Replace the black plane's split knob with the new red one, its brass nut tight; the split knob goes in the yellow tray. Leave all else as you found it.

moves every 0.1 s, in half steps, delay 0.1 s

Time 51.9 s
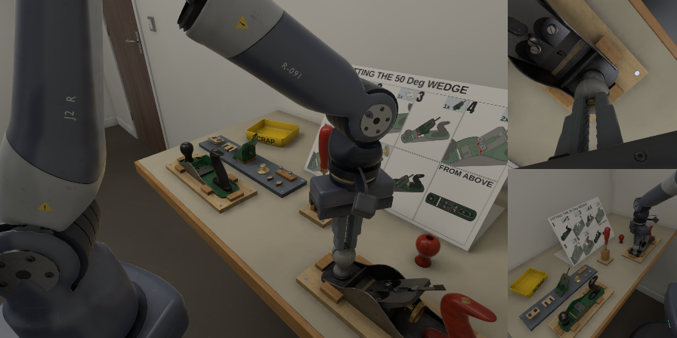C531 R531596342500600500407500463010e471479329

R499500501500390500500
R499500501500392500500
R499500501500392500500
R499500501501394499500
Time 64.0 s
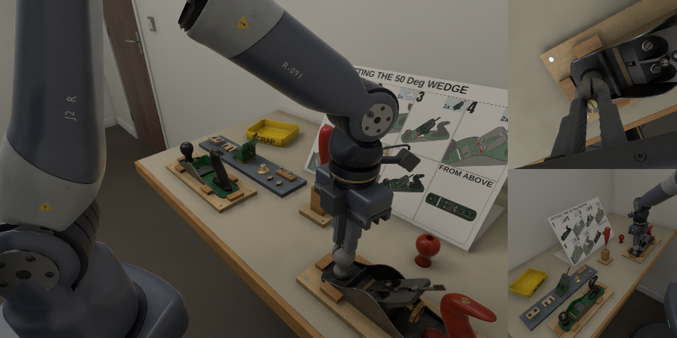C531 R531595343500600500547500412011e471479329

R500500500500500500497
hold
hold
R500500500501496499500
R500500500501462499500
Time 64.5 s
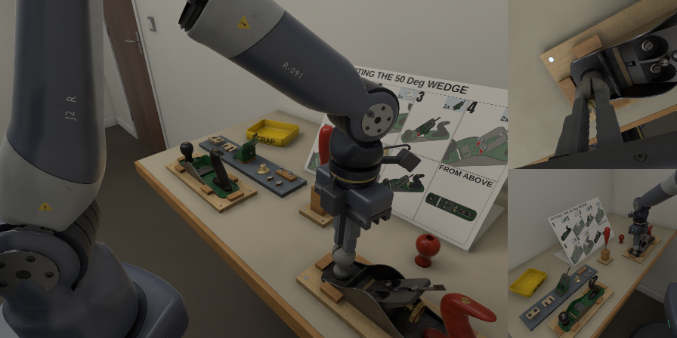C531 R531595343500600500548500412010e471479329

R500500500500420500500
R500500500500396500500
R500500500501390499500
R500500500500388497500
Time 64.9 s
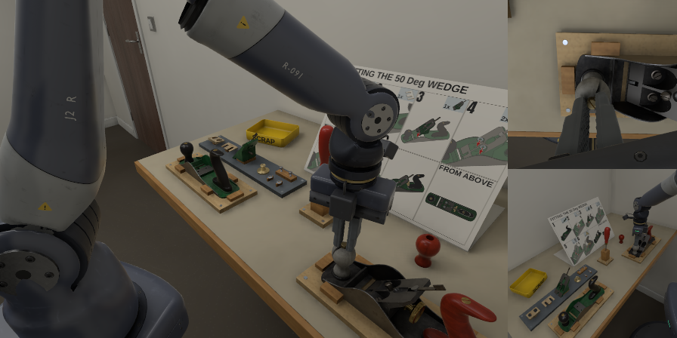C531 R531595343500600500593500462010e471479329

R500500500499388499500
R500500500500390500500
R500500500500392500500
R500500500501388499500
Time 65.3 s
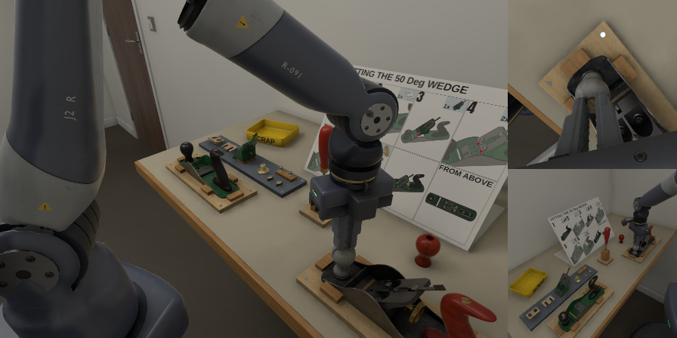C531 R531595343500600500590500543010e471479329

R500500500501392499500
R500500500500392500500
R500500500500390500500
R500500500500392500500
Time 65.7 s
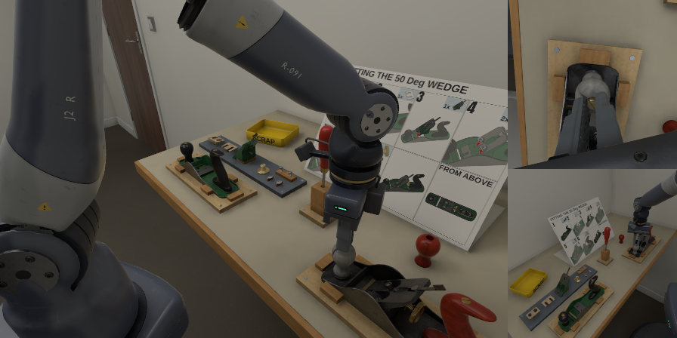C531 R531595343500600500531500595010e471479329

R500500500501388499500
R500500500500390497500
R500500500500388497500
R500500500500390500500
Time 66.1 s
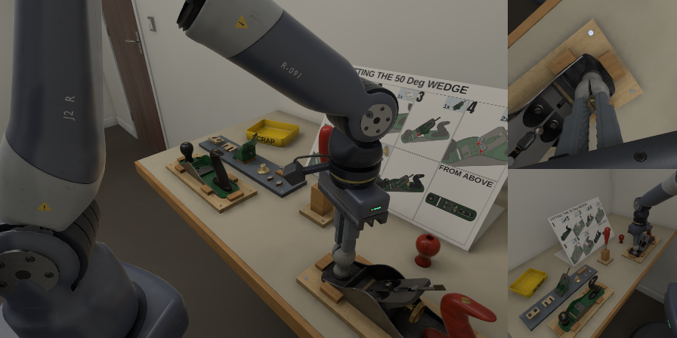C531 R531595343500600500450500587010e471479329

R500500500500392500500
R500500500500392500500
R500498500499390499500
R500498500500390497500
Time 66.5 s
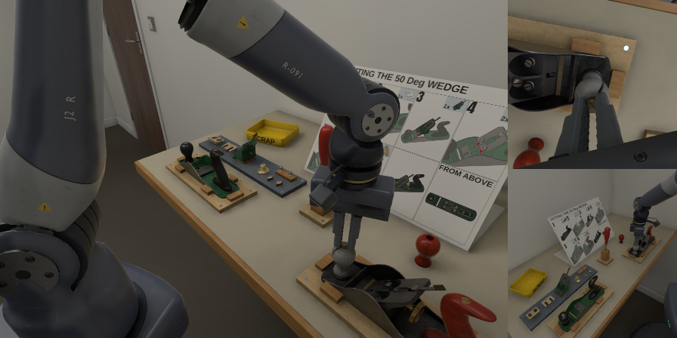C531 R531595343500600500403500523010e471479329

R500498500501390499500
R500500500500390500500
R500500500500390500500
R500500500501390499500
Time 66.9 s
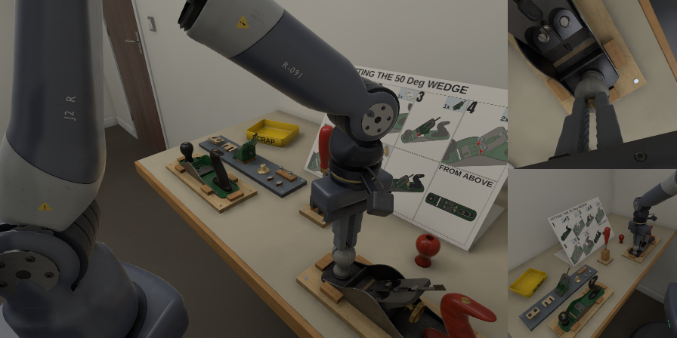C531 R531595343499600500417499444010e471479329

R500500500501390499500
R500500500500392497500
R500500500499392499500
R500500500500426500500
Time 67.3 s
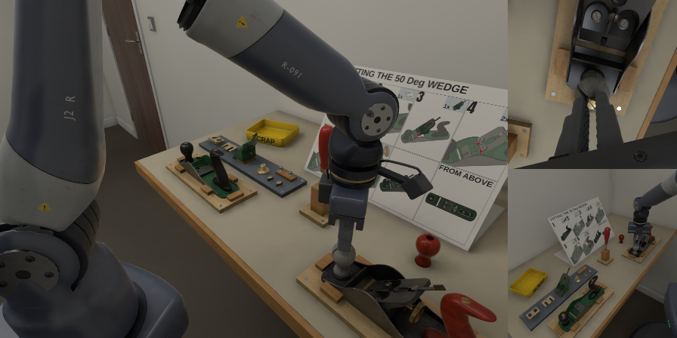C531 R531595343500600500483500401010e471479329

R500500500500470500500
hold
hold
hold
R500500500500500500505
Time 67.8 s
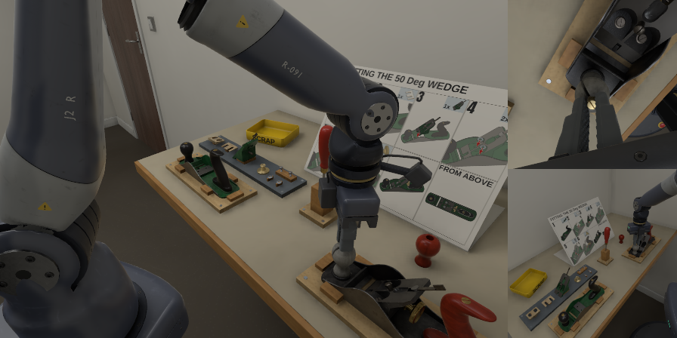C531 R531595343500600500497500400010e471479329

hold
R499500499500502500500
R497498500500536500500
R499498501500578500500
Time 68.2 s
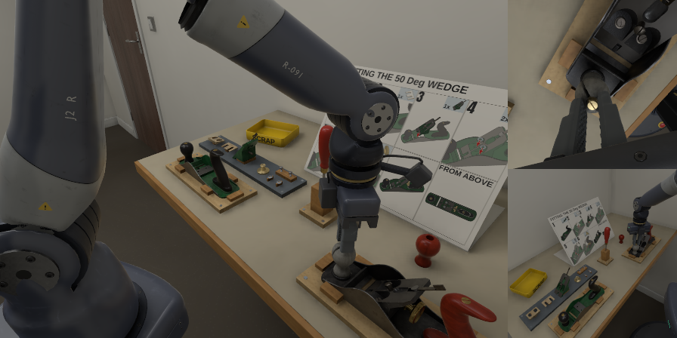C531 R531595342500600500493500400015e471479329

R500500500500598500500
R500500500500602500500
R499500499500604500500
R499498499500604500500
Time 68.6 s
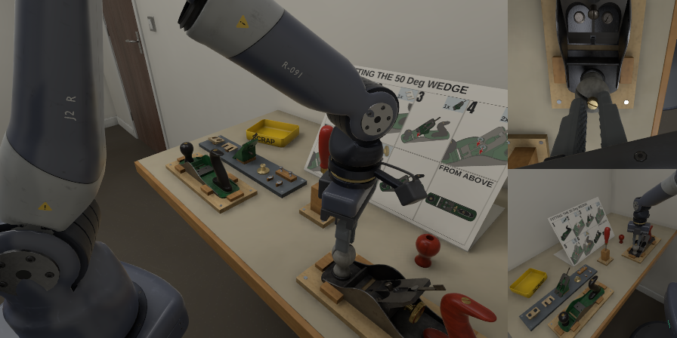C531 R531595343500600500428500430015e471479329

R500498500500604500500
R500500500500606500500
R500500500501606501500
R497500500501606501500
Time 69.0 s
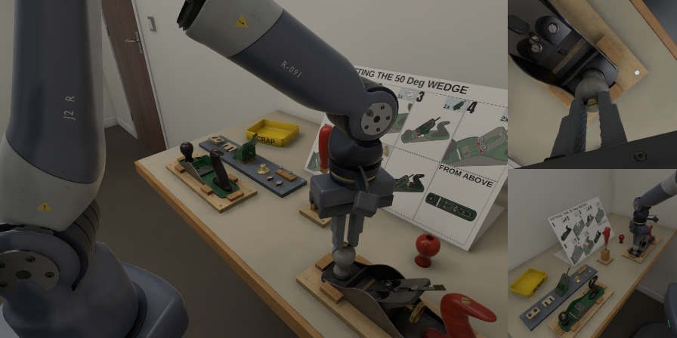C531 R531595343500600500400500501015e471479329

R499500499499604501500
R500498500499604501500
R500498500500604500500
R500500500500606500500
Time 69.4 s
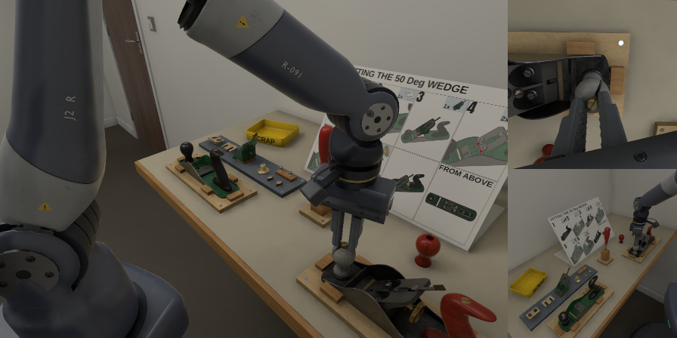C531 R531595343500600500430500572015e471479329

R499500499500606500500
R499500499500602500500
R499498501500568500500
R499500501500528500500
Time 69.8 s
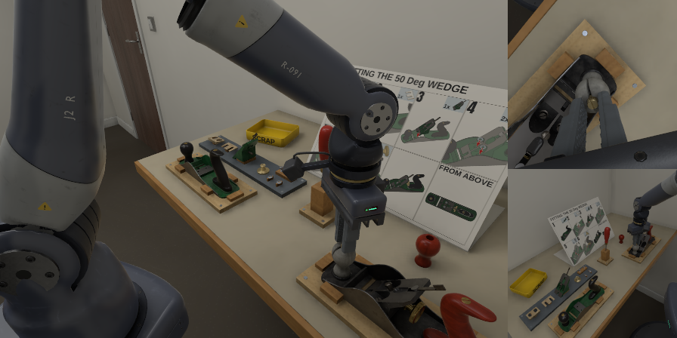C531 R531595342500600500498500600015e471479329

hold
hold
R499498499500500500496
hold
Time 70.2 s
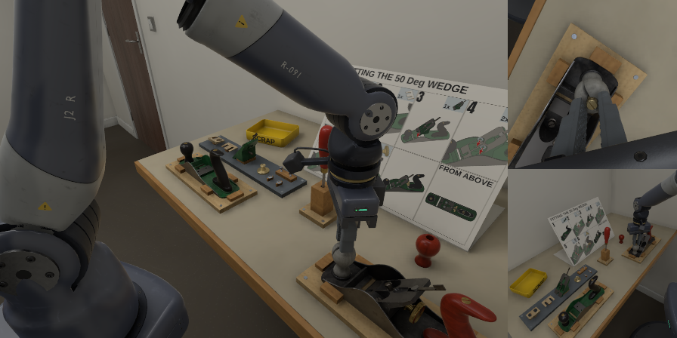C531 R531595343500600500503500600014e471479329

hold
R500500500500500500497
hold
hold
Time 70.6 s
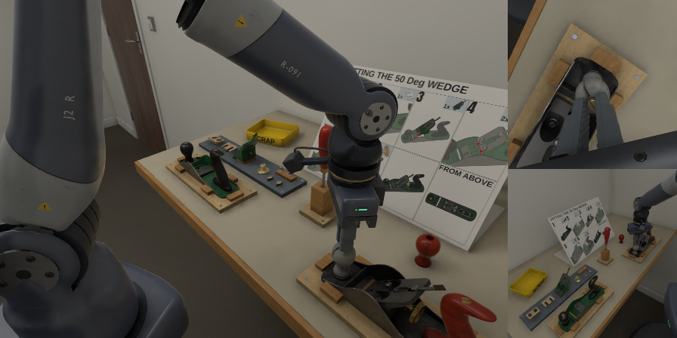C531 R531595343500600500504500600010e471479329

R500500500500496500500
R500500500500464500500
R500500500500424500500
R500500500501400499500
R500500500501396499500
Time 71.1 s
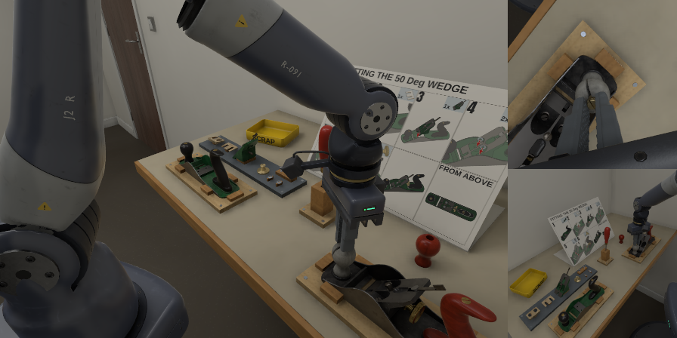C531 R531595342500600500467500594010e471479329

R500500500500394500500
R500500500500394500500
R500500500500394500500
R500500500500396500500
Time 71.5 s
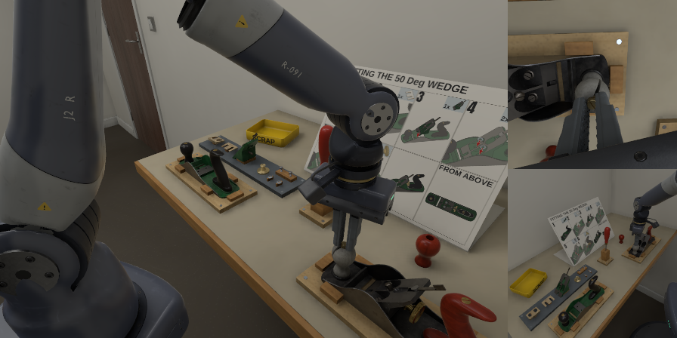C531 R531595342500600500410500543010e471479329

R500500500500396497500
R499500501501394499500
R499500501500394500500
R499500501500396500500
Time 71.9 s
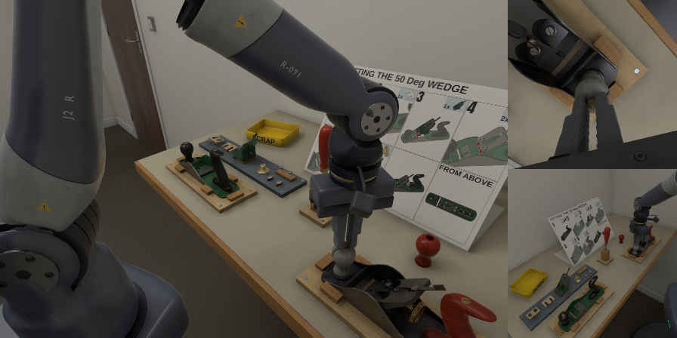C531 R531595342500600500406500467010e471479329

R499500501501394499500
R500500500501394499500
R500500500500394500500
R500500500499398499500
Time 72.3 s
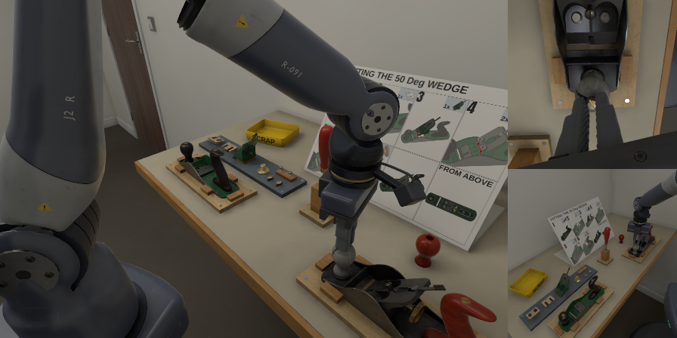C531 R531595343500600500457500410010e471479329

R499500499501430499500
R499500499500472500500
R500500500500496500500
hold
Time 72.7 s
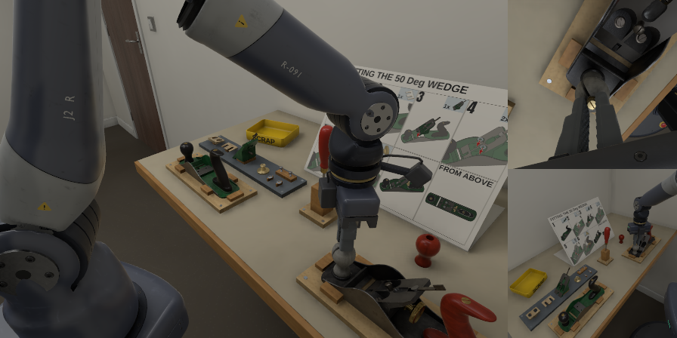C531 R531595342500600500497500400010e471479329

hold
R499496499
R499494499
R500490500
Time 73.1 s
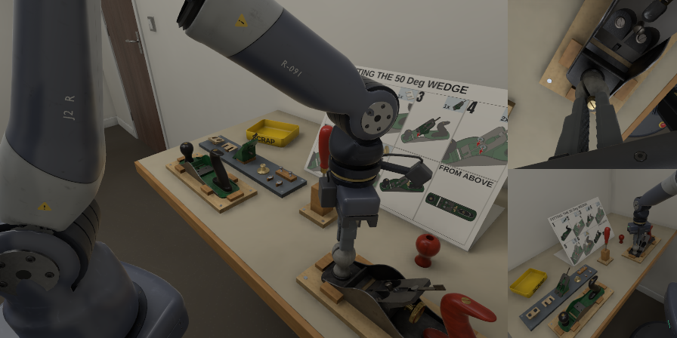C531 R531594342500600500497500400010e471479329

R500490500
hold
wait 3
R499498501
hold
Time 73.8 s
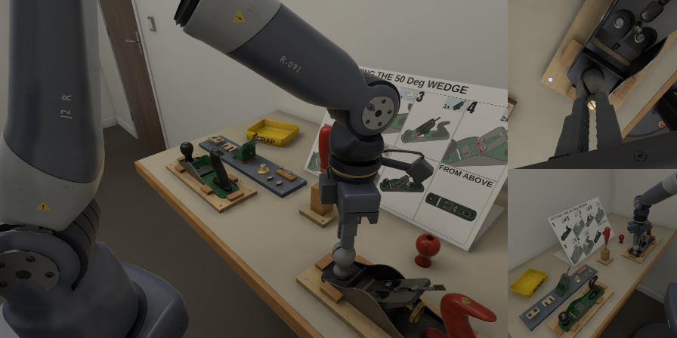C531 R531593343500600500496500400010e470479328

hold
hold
R500496500501504499495
R501490501500512497500
R507486501500520494500
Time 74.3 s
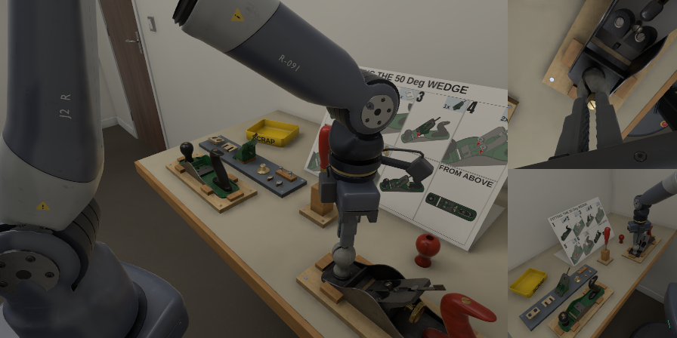C531 R531592343501600500492500400010e469478328

R514486502503526491500
R524490504504532490500
R533494506505534489500
R537498507507534490500
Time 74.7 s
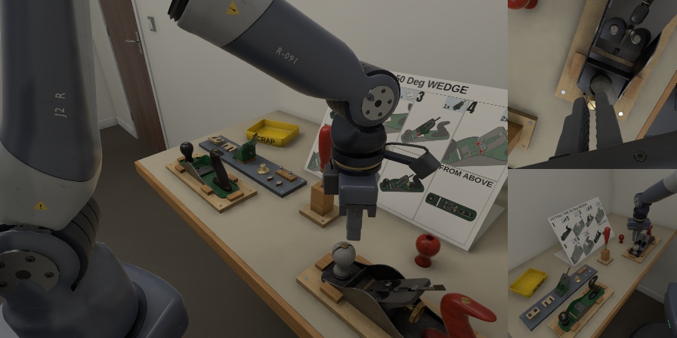C531 R536590344508600502471504404010e468478328

R540500507507534490500
R541500506507534490500
R541498506508534488500
R538498506508534488500
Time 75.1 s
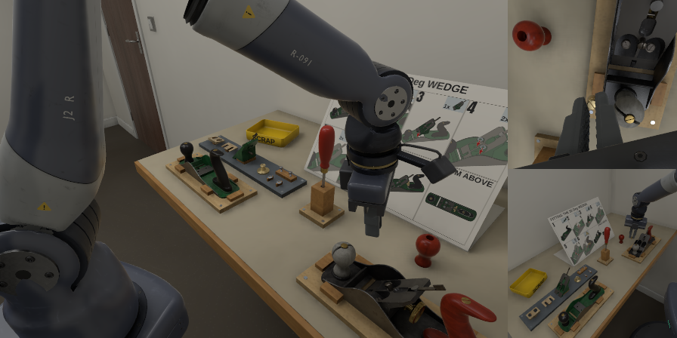C531 R545590345516599504448512416010e472479329

R540498507510534490500
R540498507510534490500
R538500506511532491500
R540498507511534491500
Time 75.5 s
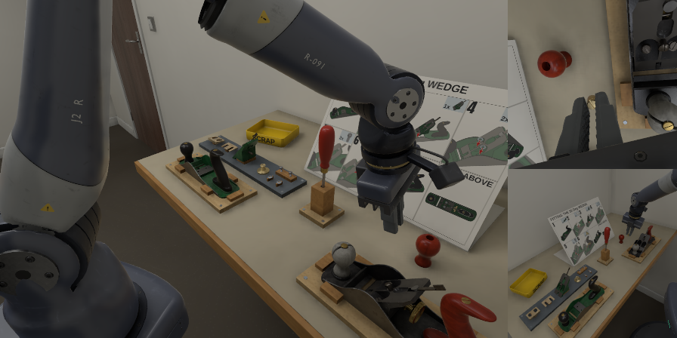C531 R554590347525597506429522433010e475481329

R538498506511532491500
R540498507511532491500
R538498506512532490500
R537498507514532491500
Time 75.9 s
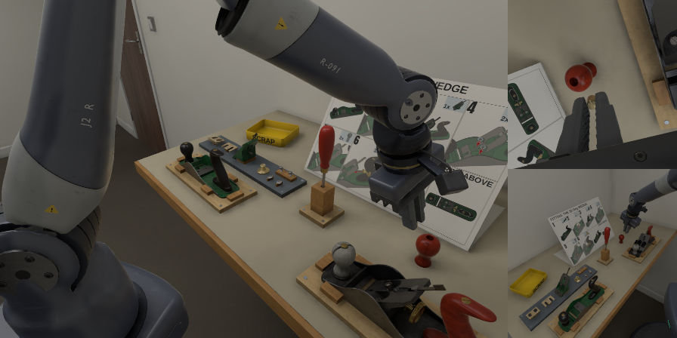C531 R563590348533594507417532454010e478483330

R536500506515532492500
R533504506517532491500
R527510503515532490500
R519516504515530492500
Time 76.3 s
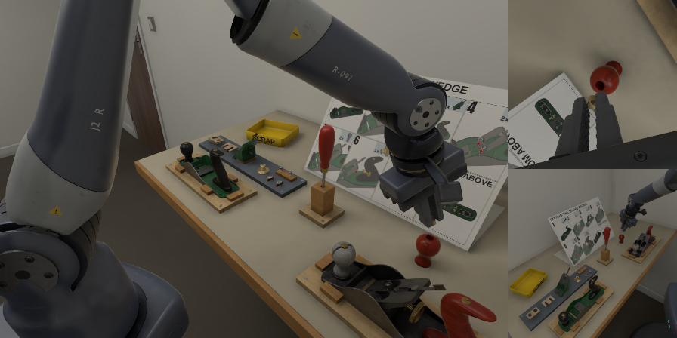C531 R570591349541591509412542480010e482485330

R511522502514526494500
R507520501510520495500
R503514500508514497500
hold
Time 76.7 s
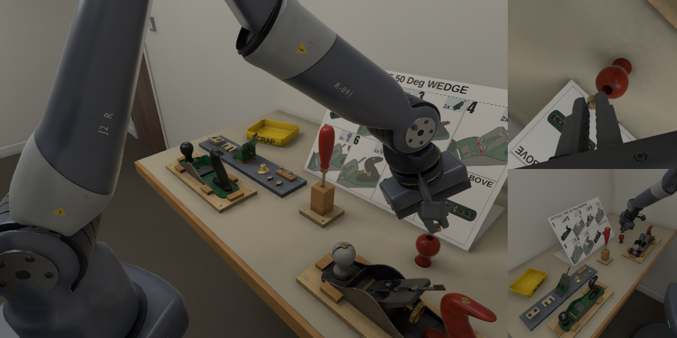C531 R572595350546588510411546498010e484487331

hold
hold
R497502500
R494504500
R492506500
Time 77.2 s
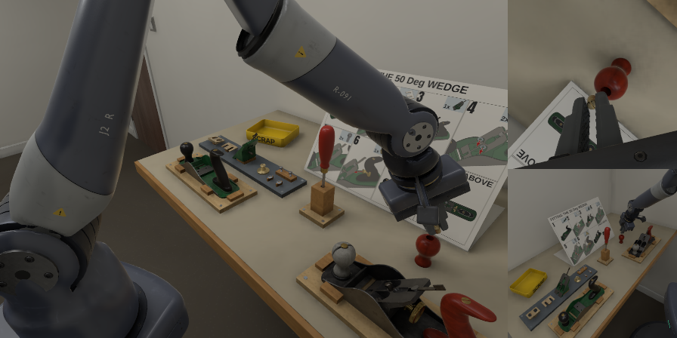C531 R572596350546588510411546499010e484487331

R492506500
R493506499
R493506499
R493506499
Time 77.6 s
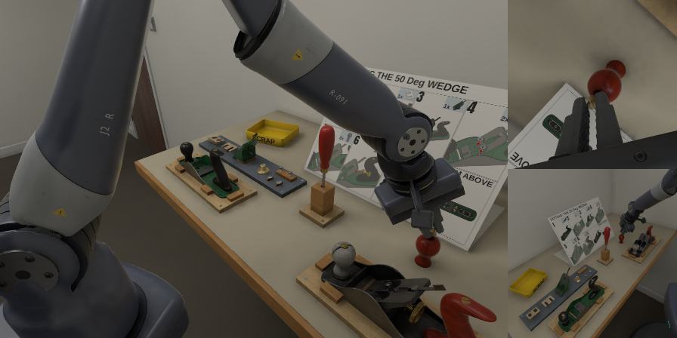C531 R571597350546588510411546499010e484487331

R494506500
R497506500
R500504500
R500502500500500503500
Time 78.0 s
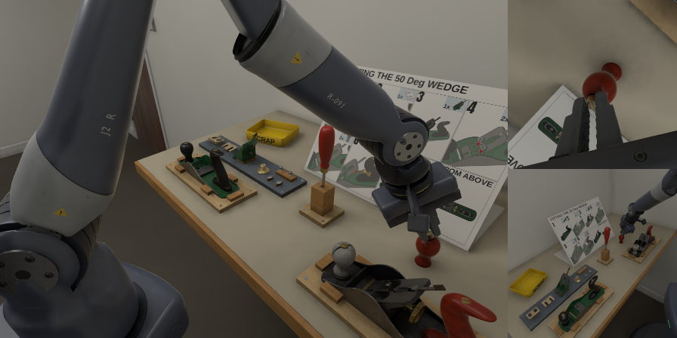C531 R570599350546588510411546498010e485488331

R497500500497500509500
R497500500496500516500
R497500500495500523500
R500500500494500530500
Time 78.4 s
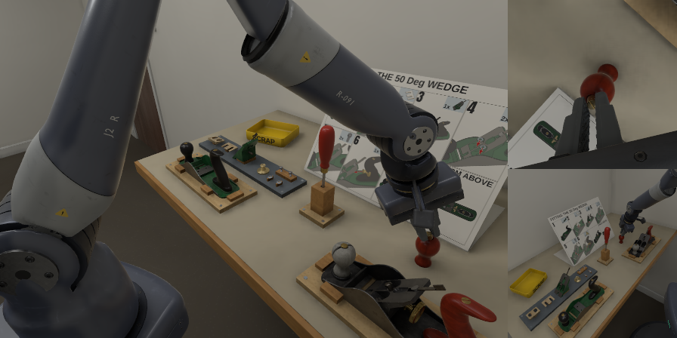C531 R570599350536593508407536498010e487489332

R500500500492500531500
R500500500494498533500
R500502500494498533500
R503502500494500530500
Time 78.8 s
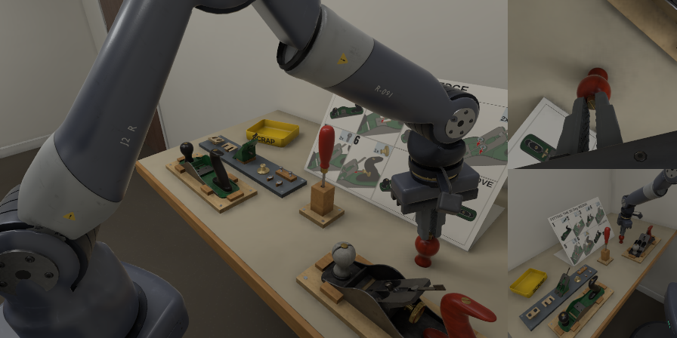C531 R570599350512599503401512496010e494495333

R501504501495500523500
R500504500496500516500
R500504500
R500502500
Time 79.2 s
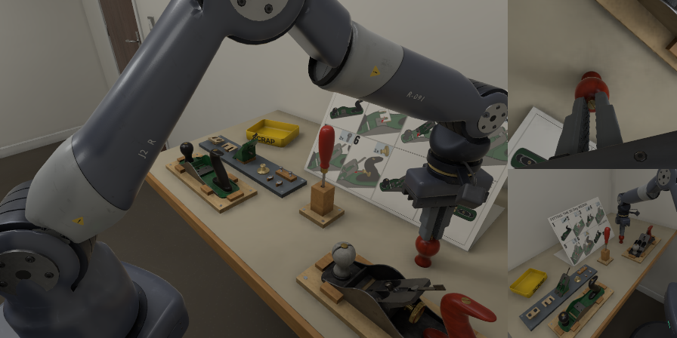C531 R571600350499600500400499496010e499501334

hold
R497500500
hold
hold
R499498499500500500510
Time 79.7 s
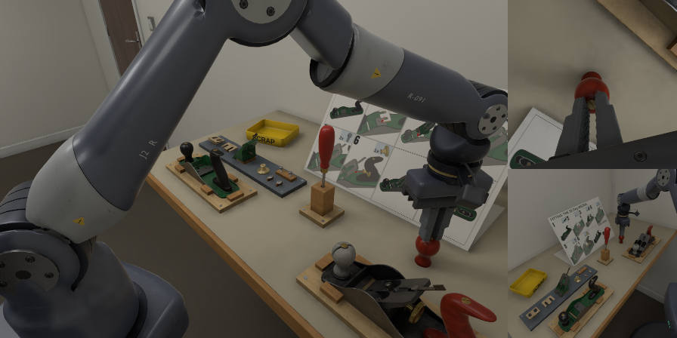C531 R571601350500600500400500496010e499501334

R499498499500500500507
hold
hold
R497492500501498499508
R496482499500496497500
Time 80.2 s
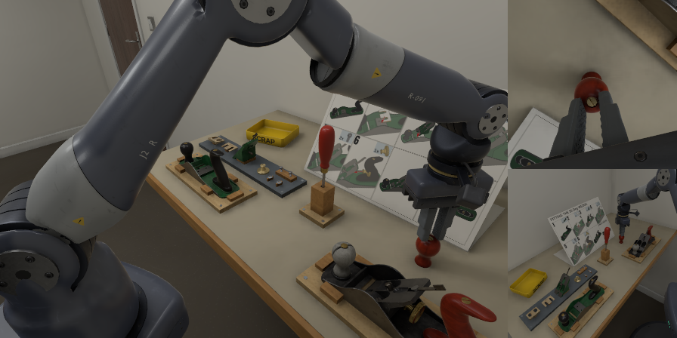C531 R571601350500600500400500496017e499500334

R489474498500490497506
R480472498501480493500
R472472495501472490503
R464472491500468489500
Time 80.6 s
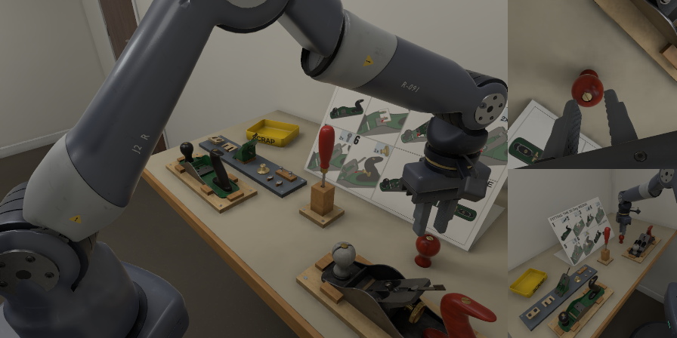C531 R568595350504600501401504485030e493494333

R463478493500466489503
R466486493500466486500
R469492492499466483503
R470492494499468483500
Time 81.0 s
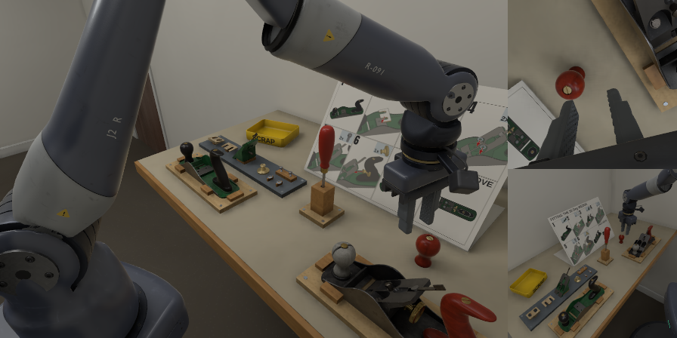C531 R561592348513599503409513460036e483486331

R469494495498468482503
R467496494497470483500
R464498491495470482504
R466498493495470482500
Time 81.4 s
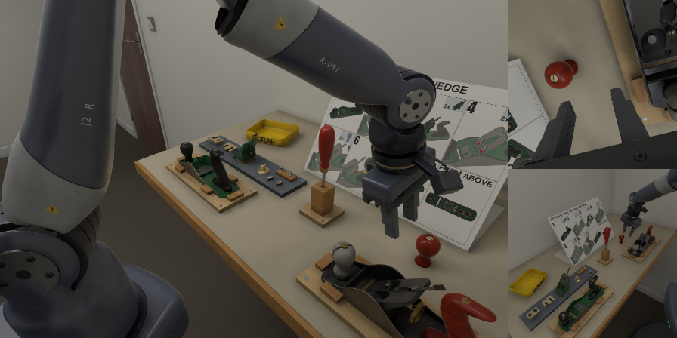C531 R554591347525597505424523440043e474481329

R464498494495470482503
R464498494492470482500
R464498491492470482503
R466498493492470482500
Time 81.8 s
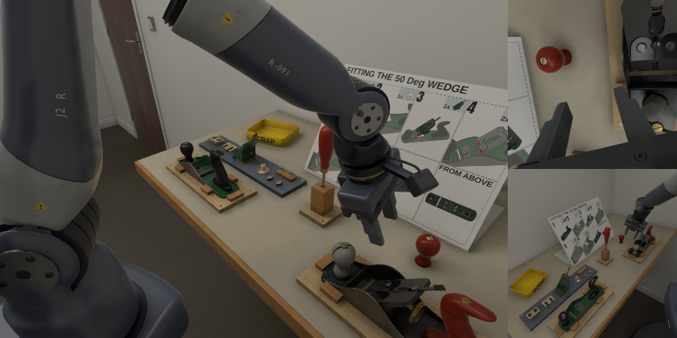C531 R546591345537593508443529423049e465477327

R466498493491472480503
R466498493488472481500
R463500493488472481503
R462502491488472481500
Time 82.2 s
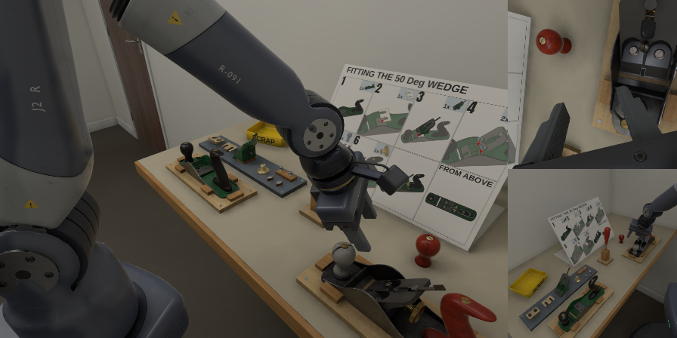C531 R539590344548587511466529411055e458474325

R462506491487472482500
R462508491485474483500
R464508494488478486500
R476506496493486490500
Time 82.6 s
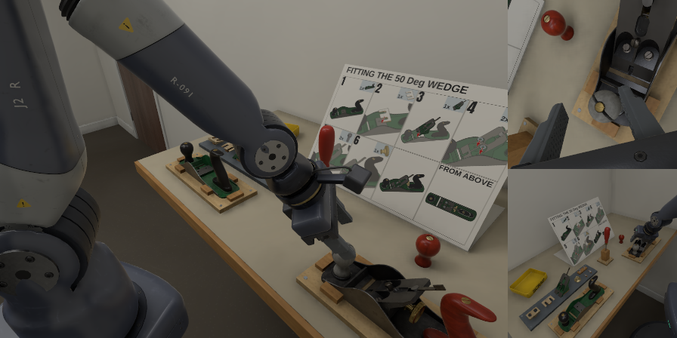C531 R530592342557581513489523403055e453473324

R487504496496492496500
R494502497
hold
R500500500500500500500
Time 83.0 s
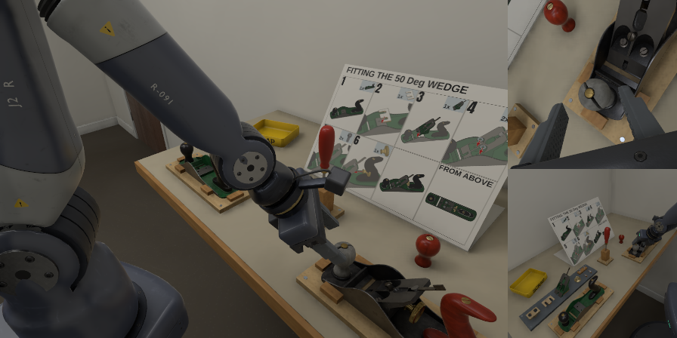C531 R528592342558580514495521402055e452473324

hold
R503508503500500500497
R510522504500500500497
R514532505
R517536505500500500497
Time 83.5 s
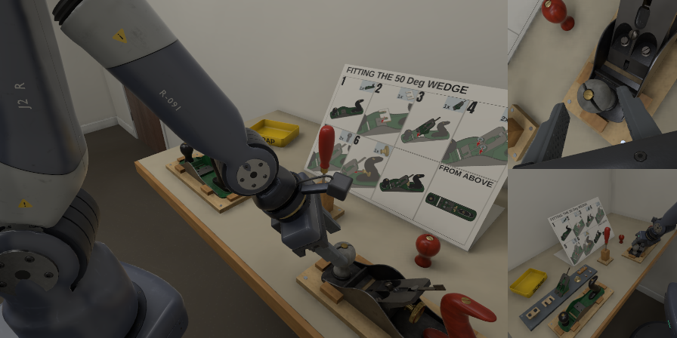C531 R529596342558580514495521402052e458474326

R517536505500500500494
R519530504
R514520502
hold
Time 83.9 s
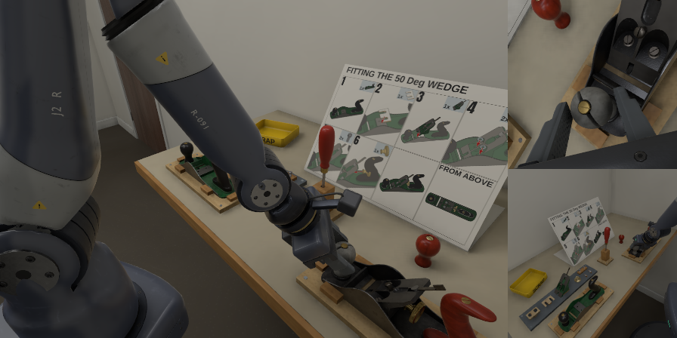C531 R533603343558580514495521402046e468478328

hold
R497498500499500499460
R499500501500500500460
R500500500500500500461
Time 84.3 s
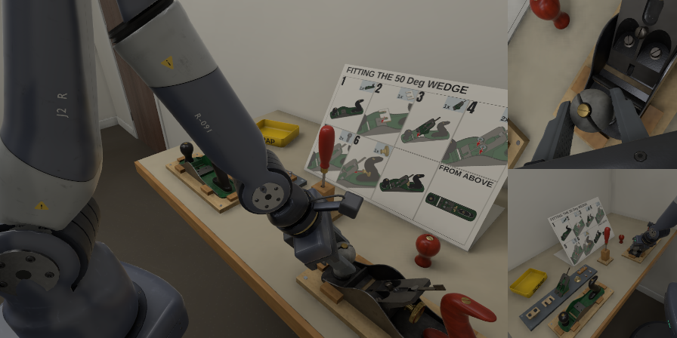C531 R533603343559580514495521402038e468478328

hold
hold
hold
R500482500
R500464500
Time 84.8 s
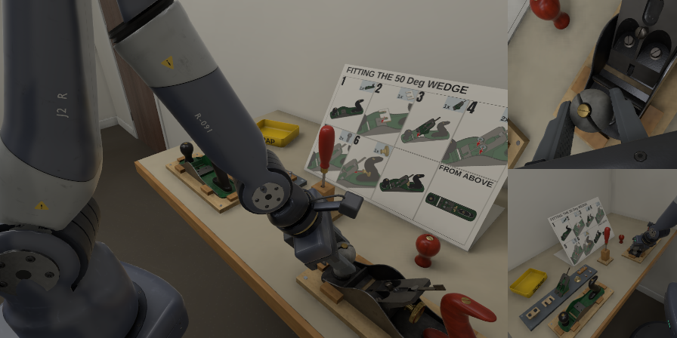C531 R533603343558580514495520402038e467477328

R499446501
R499434501
R500424503
R498422511500496500500
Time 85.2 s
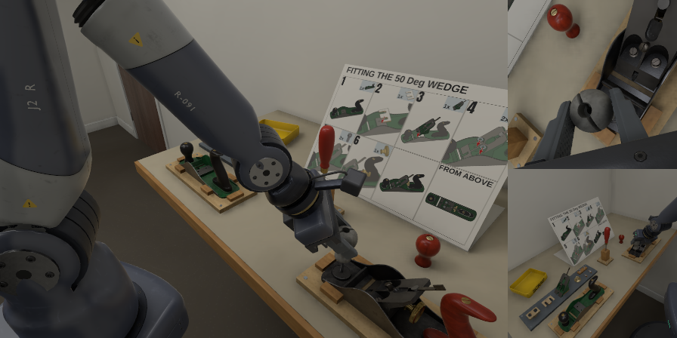C531 R533591343559580514495521402038e452472324

R484432543500488500500
R474448577500478500500
R463472597500472500500
R457490607501468501500
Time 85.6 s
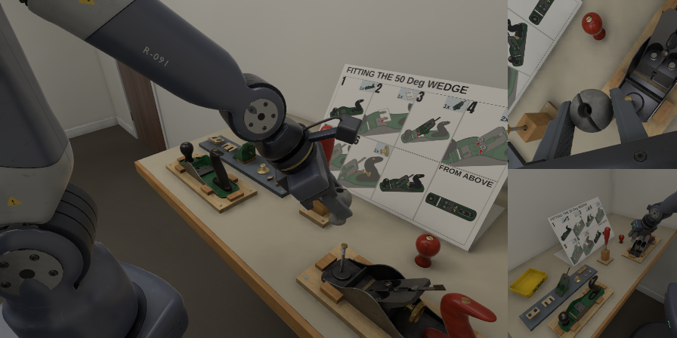C531 R529577355557580520506520402038e440471323

R455498609501466501500
R457500613503466500500
R461502614503468500500
R467502614500470500500
